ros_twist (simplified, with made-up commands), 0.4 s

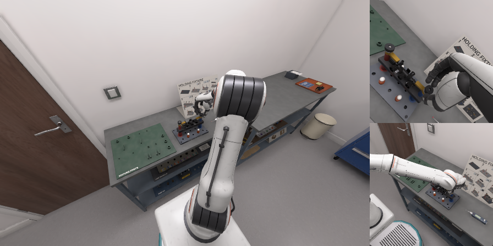R 567 -318 159, 0 -1 -100, 96 27 -1, 30, tips 21 41 177, 34 92 178, 9 92 178, -14 57 94, -30 55 84. Base. Head -28 45. Camera 13 116 745, 63 -34 -70, -47 -88 0

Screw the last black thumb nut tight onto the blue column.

twist: {linear: {x: -0.001, y: -0.004, z: -0.001}, angular: {x: 0.03, y: 0.00, z: 1.66}}
gripper: {position: 0.019}
thumb: {thumb_x: 0.000, thumb_y: 0.012, thumb_z: 0.000}
index: {index_x: 0.000, index_y: -0.015, index_z: 0.000}
middle: {middle_x: 0.000, middle_y: -0.015, middle_z: 0.000}
ring: {ring_x: 0.000, ring_y: 0.000, ring_z: 0.000}
little: {little_x: 0.000, little_y: 0.000, little_z: 0.000}
cmd_vel: {linear: {x: 0.000, y: 0.000}, angular: {z: 0.000}}
head: {pan: 0.00, tilt: 0.00}
